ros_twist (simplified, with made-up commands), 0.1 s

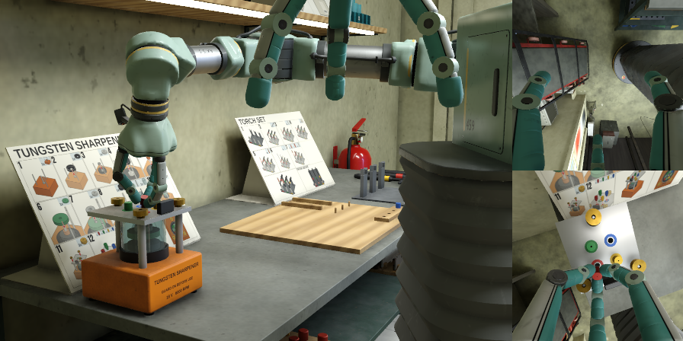R 621 -147 193, 14 -27 -95, -97 -23 -7, 9, tips 0 -12 146, 10 6 147, -12 6 147. L 346 360 386, 0 0 -100, 0 -100 0, 142, tips 0 82 147, 71 -41 147, -71 -41 147. Base. Camera 411 849 397, 2 -99 -16, -100 -2 0

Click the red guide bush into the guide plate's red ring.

right_twist: {linear: {x: 0.000, y: 0.000, z: 0.000}, angular: {x: 0.00, y: 0.00, z: 0.00}}
right_gripper: {position: 0.000}
right_thumb: {thumb_x: 0.000, thumb_y: 0.000, thumb_z: 0.000}
right_index: {index_x: 0.000, index_y: 0.000, index_z: 0.000}
right_middle: {middle_x: 0.000, middle_y: 0.000, middle_z: 0.000}
left_twist: {linear: {x: 0.000, y: 0.000, z: 0.000}, angular: {x: 0.00, y: 0.00, z: 0.00}}
left_gripper: {position: 0.142}
left_thumb: {thumb_x: 0.000, thumb_y: 0.000, thumb_z: 0.000}
left_index: {index_x: 0.000, index_y: 0.000, index_z: 0.000}
left_middle: {middle_x: 0.000, middle_y: 0.000, middle_z: 0.000}
cmd_vel: {linear: {x: 0.000, y: 0.000}, angular: {z: 0.00}}
